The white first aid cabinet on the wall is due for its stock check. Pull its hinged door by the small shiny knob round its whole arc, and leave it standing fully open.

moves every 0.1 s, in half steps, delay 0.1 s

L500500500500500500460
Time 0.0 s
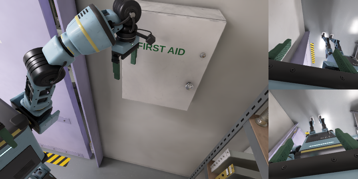C542 R426588283500600501450500413110e372573244 L497589376500600500451500413110e434573353

L506502500505500498460
L519506501512500496460
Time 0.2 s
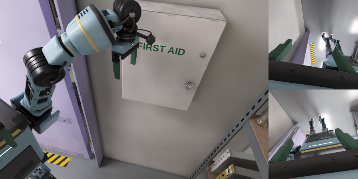C542 R426588283500600501450500413110e372573244 L497589376500600501451501413099e434573353

L535510498521500491467
L548516497526502486500
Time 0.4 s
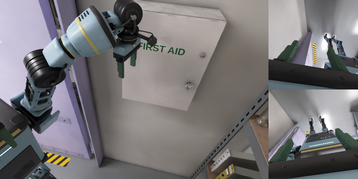C542 R426588283500600501450500413110e372573244 L500590376502600506451507413070e435574352

L557518496531502486500
L563520496533502485500
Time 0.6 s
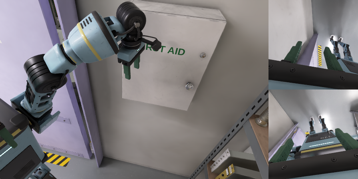C542 R426589283500600501450500413110e372573244 L505592375508598517451519415058e436575348

L567520497534502483500
L570520496534502483500
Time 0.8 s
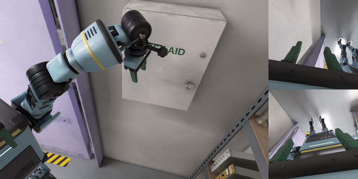C542 R426589283500600501450500413110e372573244 L512594375513595529452532418058e439579344

L570520494535502485500e525536469
L570522494536502484500
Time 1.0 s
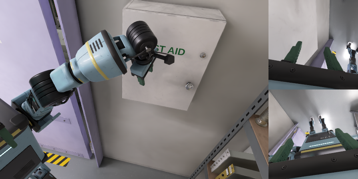C542 R426588283500600501450500413110e372573244 L520596375519589541454545424058e442582340

L569520494534502483500
L567518493534504483500
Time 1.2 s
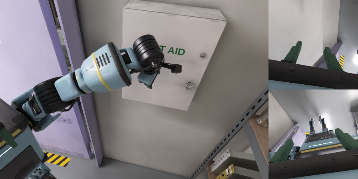C542 R426588283500600501450500413110e372573244 L528599374525582552456558431058e445586336

L567518493534504483500
L564516494534504483500
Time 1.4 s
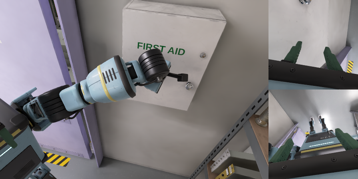C542 R426588283500600501450500413110e372573244 L535601373530572562459569440058e448591333

L562514495534504483500
L558514494534504483500
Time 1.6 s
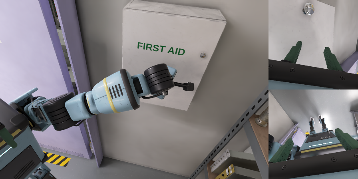C542 R426588283500600501450500413110e372573244 L542603372536562570463578450058e451597330

L554514492534504483500
L551510494534504483500
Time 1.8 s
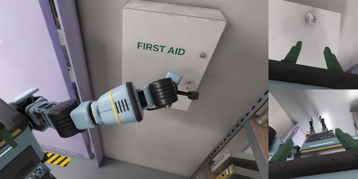C542 R426588283500600501450500413110e372573244 L548604372540550577468586461058e453602327

L546508496534504483500e515546484
L542508496532504482500
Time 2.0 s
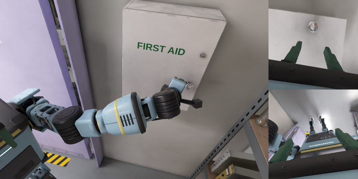C542 R426588283500600501450500413110e372573244 L554605371544537582473592473058e456608325

L536506496532504482500
L529504498530504483500
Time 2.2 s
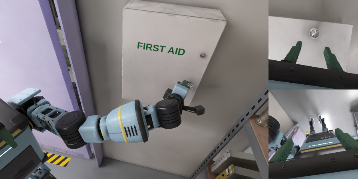C542 R426588283500600501450500413110e372573244 L558606371547524585479596484058e458613324

L522502500525504486500
L515500499519502490500
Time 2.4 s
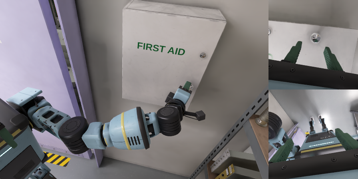C542 R426589283500600501450500413110e372573244 L561607370550512586484599495058e459619322

L507500498511502493500
L502500501505502498500
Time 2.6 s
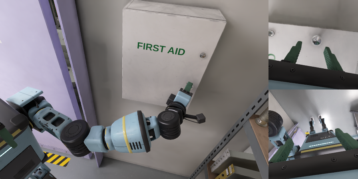C542 R426588283500600501450500413110e372573244 L562607370551505586488599501058e460623322

hold
hold
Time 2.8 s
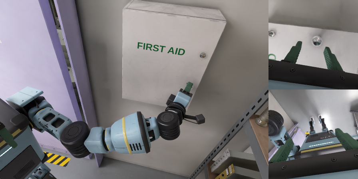C542 R426588283500600501450500413110e372573244 L562607370551504586488599503058e460624321

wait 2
Le508518501
L500498500e512530502
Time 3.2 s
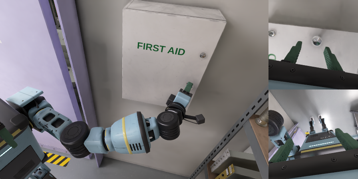C542 R426589283500600501450500413110e372573244 L562607370551504586488599503058e460624321

Le511532504
Le511528506
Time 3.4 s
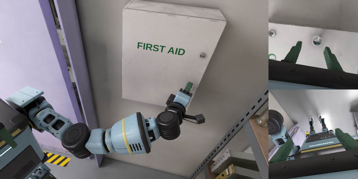C542 R426588283500600501450500413110e372573244 L562606370551504586488599503058e461627321

Le512528507
L499500502e512528507
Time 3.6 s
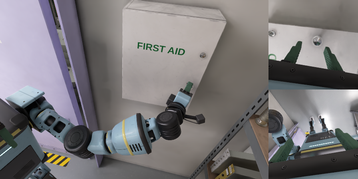C542 R426588283500600501450500413110e372572244 L562606370551504586488599502058e462630322

Le514528509
Le512526513
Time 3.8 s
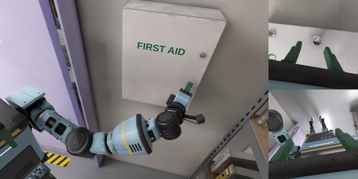C542 R426589283500600501450500413110e372573244 L562607370551504586488599503058e463633322

L499500502500498500500e513526516
L500500500e513524516
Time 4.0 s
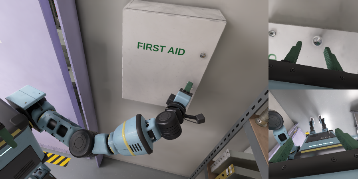C542 R426588283500600501450500413110e372572244 L562606370551504586488599502058e464636324

Le515524518
L500496500e511522521
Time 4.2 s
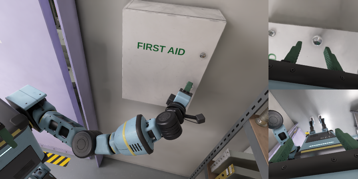C542 R426589283500600501450500413110e373573244 L562607370551504586488599502058e466639325

Le512522524
Le512522524
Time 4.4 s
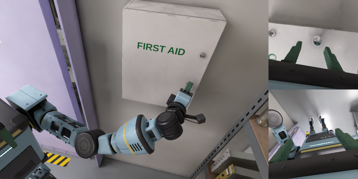C542 R426588283500600501450500413110e372573244 L562607370551504586488599502058e467641328

Le514520526
Le513518528
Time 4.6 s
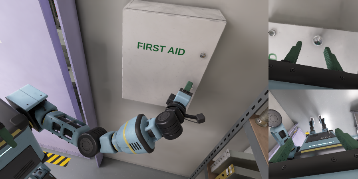C542 R426588283500600501450500413110e372573244 L562606370551504586488599502058e469643330

L500498500e513514528
Le512514530
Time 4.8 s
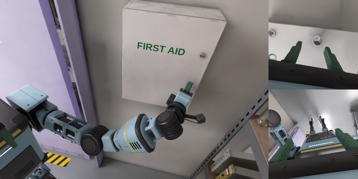C542 R426588283500600501450500413110e372573244 L562606370551504586488599502058e470645333

Le513510533
hold
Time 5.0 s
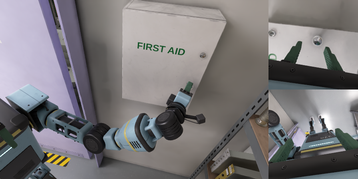C542 R426589283500600501450500413110e372573244 L562607370551504586487599502058e472647336

hold
hold
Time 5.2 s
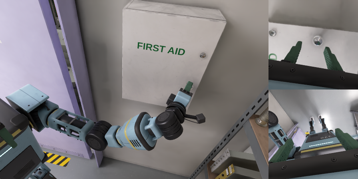C542 R426588283500600501450500413110e372573244 L562607370551504586487599502058e473647339

L510508512500502500500e504502517
L523518530501502503500e507502526
